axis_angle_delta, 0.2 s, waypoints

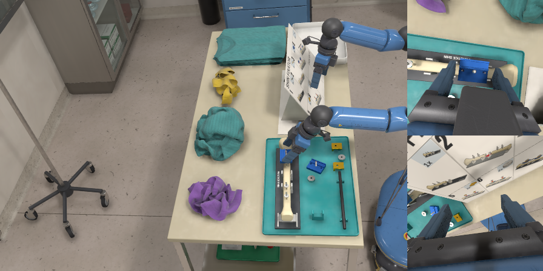R 526 27 218, 18 14 -97, -12 -98 -16, 94. L 578 340 116, 54 11 -83, 21 -98 0, 72. Base. Camera 216 1498 1504, 36 -60 -71, -92 -36 -17

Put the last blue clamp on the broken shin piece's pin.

right position: 0.0 0.0 0.0
left position: -2.6 -1.0 0.7; rotation: -0.01 -0.04 -1.00 6.3
base: 0.0 0.0 0.0
